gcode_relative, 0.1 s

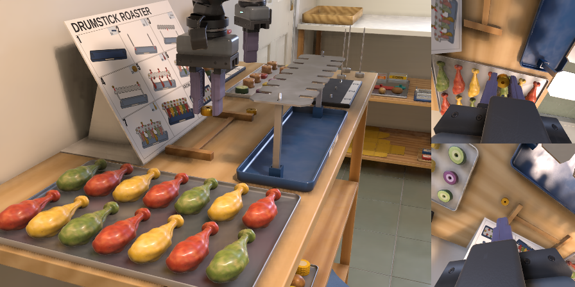R 452 -175 142, 0 0 -100, -68 74 0, 0. L 404 215 135, 0 0 -100, -100 -4 0, 24. Base. Camera 83 1008 397, 34 -87 -36, -93 -36 0

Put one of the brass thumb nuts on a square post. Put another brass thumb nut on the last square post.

T1 G91 G1 X0.0 Y-0.3 Z-1.2 A0.0 B0.0 C-0.7 S0.0
T2 G91 G1 X0.0 Y0.0 Z0.0 A0.0 B0.0 C0.0 S0.0
